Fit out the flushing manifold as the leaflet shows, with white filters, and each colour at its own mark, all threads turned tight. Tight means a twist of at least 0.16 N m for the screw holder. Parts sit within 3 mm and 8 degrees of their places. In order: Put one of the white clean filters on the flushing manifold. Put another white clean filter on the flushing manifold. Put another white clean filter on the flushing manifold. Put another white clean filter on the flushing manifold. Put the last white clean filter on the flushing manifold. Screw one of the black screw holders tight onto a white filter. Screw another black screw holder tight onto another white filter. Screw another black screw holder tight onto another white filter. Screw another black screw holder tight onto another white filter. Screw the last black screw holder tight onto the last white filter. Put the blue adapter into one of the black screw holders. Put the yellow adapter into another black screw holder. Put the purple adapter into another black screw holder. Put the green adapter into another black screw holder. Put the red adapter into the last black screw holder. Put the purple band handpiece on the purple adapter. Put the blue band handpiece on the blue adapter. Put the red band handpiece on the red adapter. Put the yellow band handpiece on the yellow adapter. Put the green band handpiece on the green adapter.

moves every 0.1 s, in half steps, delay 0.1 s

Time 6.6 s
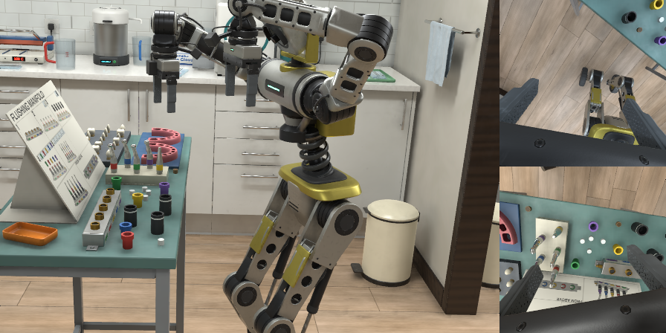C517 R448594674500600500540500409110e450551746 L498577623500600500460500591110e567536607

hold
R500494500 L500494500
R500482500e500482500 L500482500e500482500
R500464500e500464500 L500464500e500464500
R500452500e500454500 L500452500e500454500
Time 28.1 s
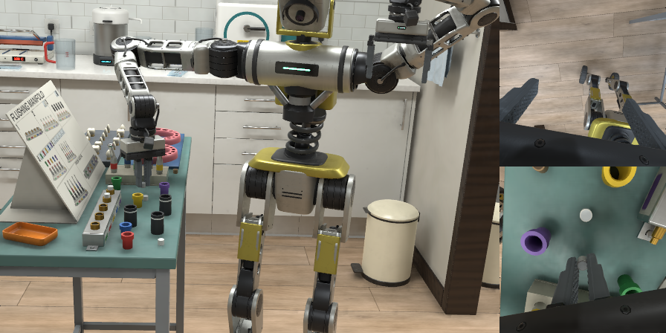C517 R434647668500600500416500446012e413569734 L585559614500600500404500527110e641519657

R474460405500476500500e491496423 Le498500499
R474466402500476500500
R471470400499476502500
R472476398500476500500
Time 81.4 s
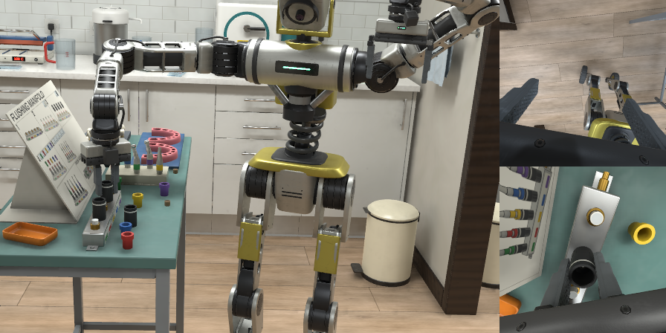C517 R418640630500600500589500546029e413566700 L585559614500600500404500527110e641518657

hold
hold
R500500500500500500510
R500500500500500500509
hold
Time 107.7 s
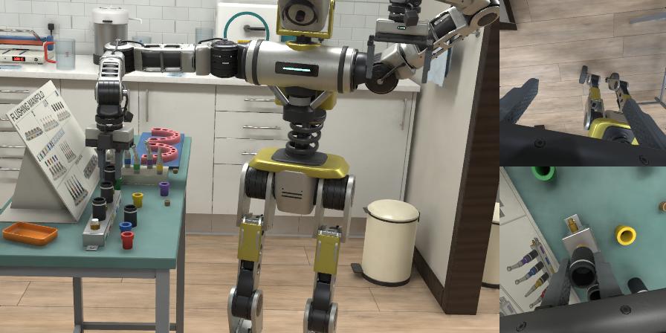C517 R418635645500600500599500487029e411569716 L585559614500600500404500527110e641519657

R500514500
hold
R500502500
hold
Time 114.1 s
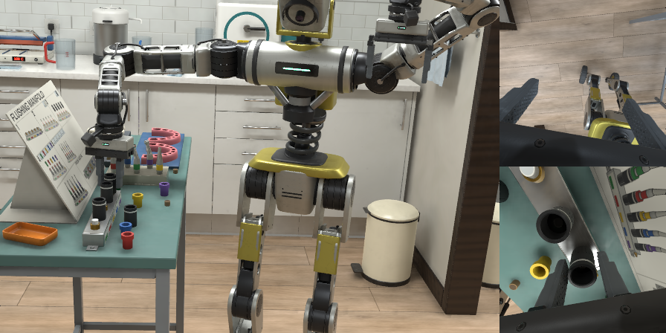C517 R418641645500600500400500509038e411571715 L585559614500600500404500527110e641519657

R500500500500382500500
R500500500500380500500
R500500500500380500500
R500500500500380500500
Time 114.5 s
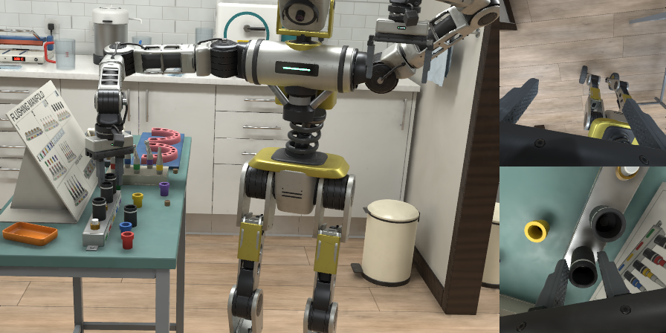C517 R418641645500600500431500428038e411571715 L585559614500600500404500527110e641518657

R500500500500382500500
R500500500500382500500e498492499
R500500500500380500500
R498498499500388500462
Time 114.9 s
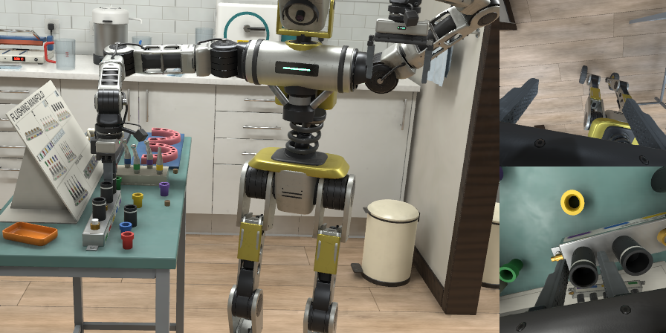C517 R418641645500600500513500401038e411571715 L585559614500600500404500527110e641519657

R500500500500430500500
hold
hold
R500500500500508500500
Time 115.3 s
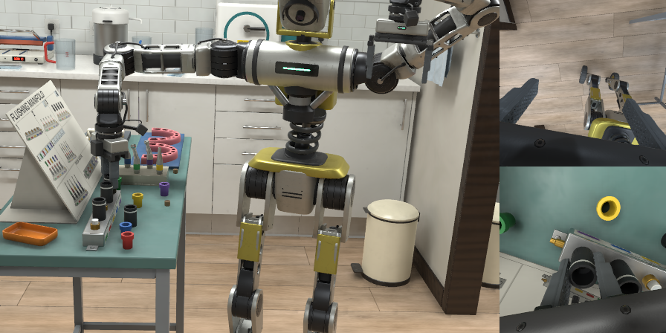C517 R418640644500600500562500421029e411570715 L585559614500600500404500527110e641519657

R500500500500550500500
R499500502500594500500
R499500502500614500500
R499500502500620500500
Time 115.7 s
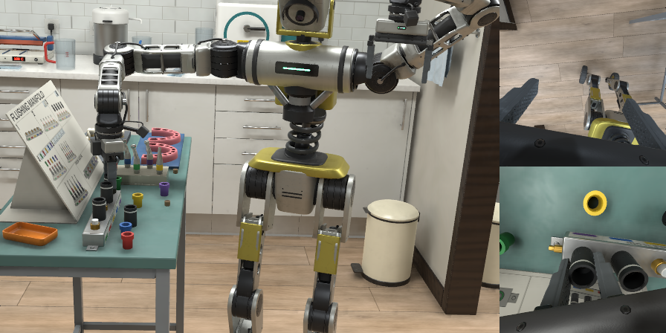C517 R418640644500600500530500405029e411571715 L585559614500600500404500527110e641519657

R499500502500620500500
R499500502501620498500
R499500502501620498500e498492499
R499500502500620500500
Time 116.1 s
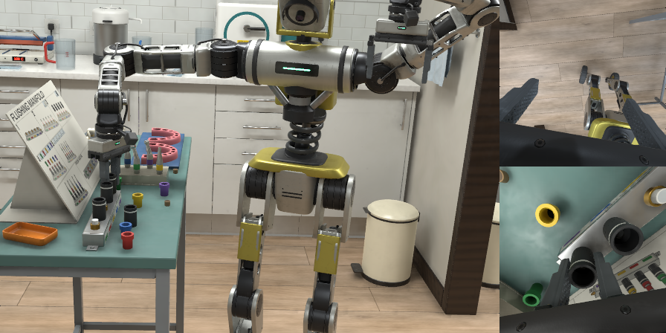C517 R418641644500600500444500417029e411571715 L585559614500600500404500527110e641519657

R499500502500620500500
R499500502500618500500
R500500503500618500500
R500500503500620500500
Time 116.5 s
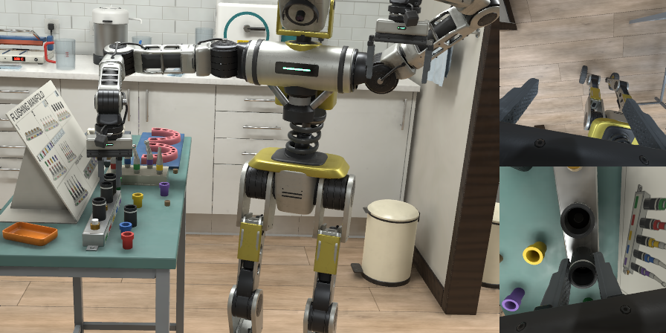C517 R417641644500600500400500491029e411571715 L585559614500600500404500527110e641519657

R500500503500620500500
R500500503500620500500
R502500501500620500500
R502500501500620500500e499494502
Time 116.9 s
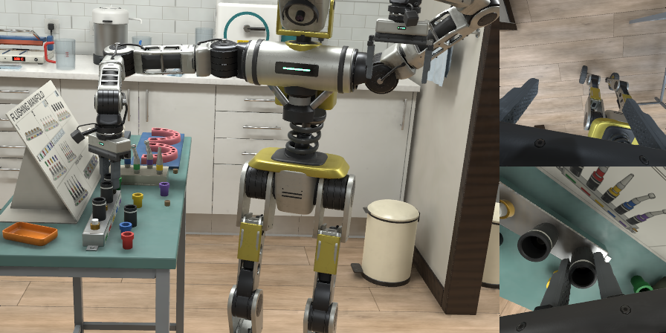C517 R417641644500600500431500573029e411571715 L585559614500600500404500527110e641519657

R502500501500618500500
R502498501500618500500
R502498501500620500500
R502498501500620500500
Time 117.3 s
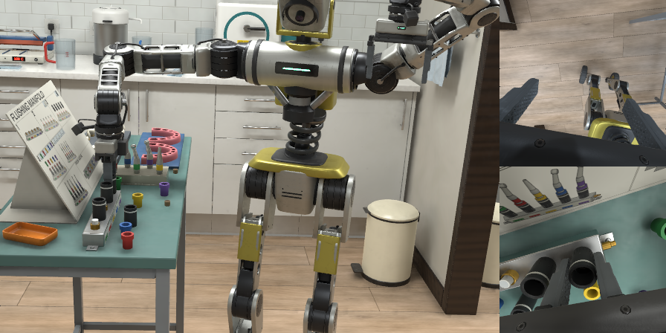C517 R417641644500600500514500599029e411571715 L585559614500600500404500527110e641519657

R500498500500620500500
R500498500500612500500
R500498500500570500500
hold
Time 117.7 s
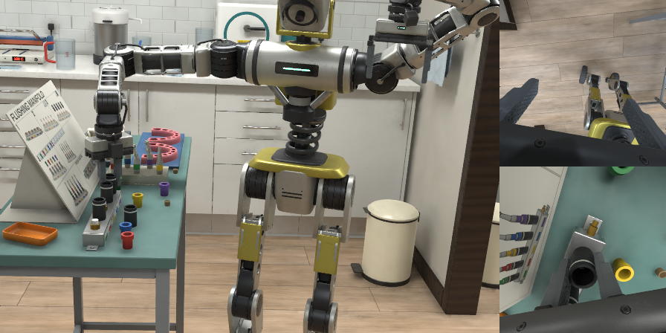C517 R417641644500600500585500553029e411572715 L585559614500600500404500527110e641519657

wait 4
R500496500
hold
hold
R500496500499500502510
R500496500500500500509
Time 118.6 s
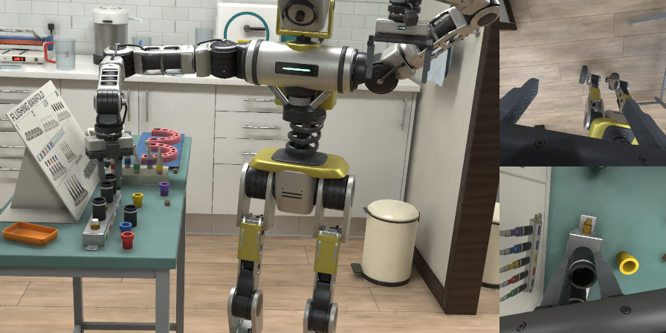C517 R417641644500600500590500544029e411572715 L585559614500600500404500527110e641519657

R502496501500500500500
hold
R499502502500474500500
R499502502500426500500
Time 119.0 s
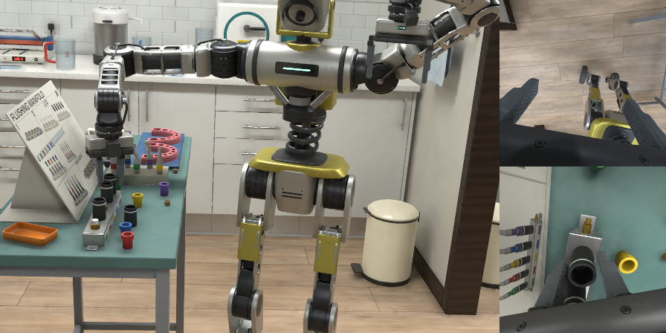C517 R418640645500600500589500546038e411572715 L585559614500600500404500527110e641519657

R500500500500394500500e500496497
R500500500500384500500
R500500500500382500500
R500502500500380500500
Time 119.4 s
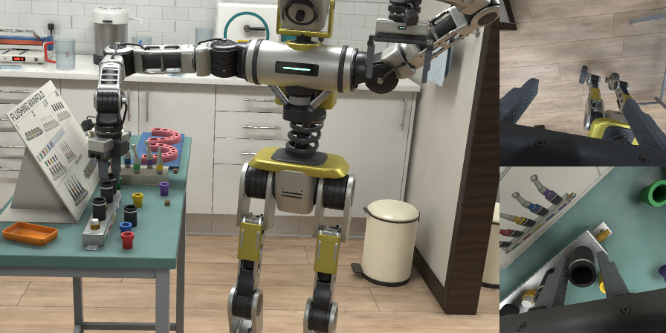C517 R417640645500600500532500595038e411571715 L585559614500600500404500527110e641518657

R500500500500380500500
R500500500499382502500e499494502
R500500500499382502500
R500498500500382500500
